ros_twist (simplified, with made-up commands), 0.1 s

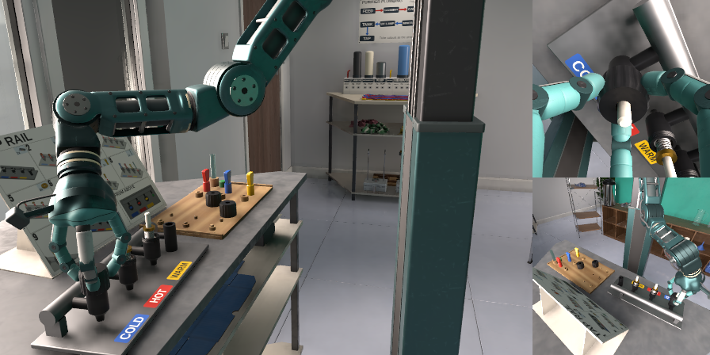R 426 356 101, 0 -1 -100, 45 -89 1, 35, tips 0 -24 152, 23 13 151, -23 13 152. Base. Camera 43 930 439, 18 -94 -29, -98 -18 -3

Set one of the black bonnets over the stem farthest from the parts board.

twist: {linear: {x: 0.000, y: 0.000, z: 0.000}, angular: {x: -0.03, y: 0.02, z: -1.58}}
gripper: {position: 0.021}
thumb: {thumb_x: 0.000, thumb_y: 0.000, thumb_z: 0.000}
index: {index_x: 0.000, index_y: 0.000, index_z: 0.000}
middle: {middle_x: 0.000, middle_y: 0.000, middle_z: 0.000}
cmd_vel: {linear: {x: 0.000, y: 0.000}, angular: {z: 0.00}}
